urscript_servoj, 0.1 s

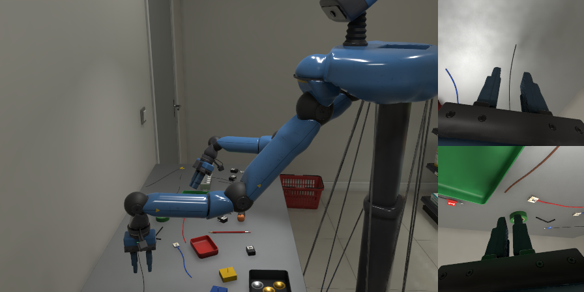R joints -13 42 46 31 -69 -62, 700 37 112, 21 55 -81, -93 36 0, 13. L joints 45 36 64 0 -99 -95, 476 614 102, 0 0 -100, 76 65 0, 34. Torso joints 770. Base. Camera -310 1348 853, 52 -79 -32, -84 -55 -2
servoj([-0.2248, 0.7341, 0.8053, 0.5483, -1.2060, -1.0863]) # right
rq_move(221) # right
servoj([0.7895, 0.6229, 1.1085, 0.0007, -1.7308, -1.6550]) # left
rq_move(163) # left
set_torso([0.770])
set_base([0.000, 0.000, 0.0000])

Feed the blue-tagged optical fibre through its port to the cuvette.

servoj([-0.2254, 0.7329, 0.8080, 0.5476, -1.2069, -1.0850]) # right
servoj([0.7895, 0.6232, 1.0943, 0.0014, -1.7172, -1.6549]) # left
rq_move(172) # left
